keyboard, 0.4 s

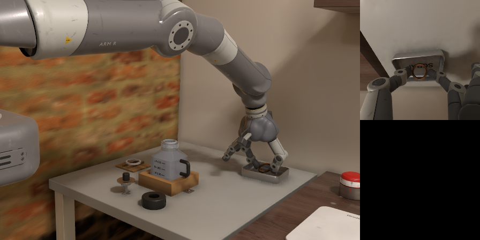R 266 382 1163, 25 93 26, -72 0 69, 38, tips 0 -32 176, 30 122 159, 0 29 178, -30 122 159. Base. Camera 420, 1 21 98, 100 -3 0

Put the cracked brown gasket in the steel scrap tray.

> f1 z9 thumb 0 -6 1 middle 0 6 0
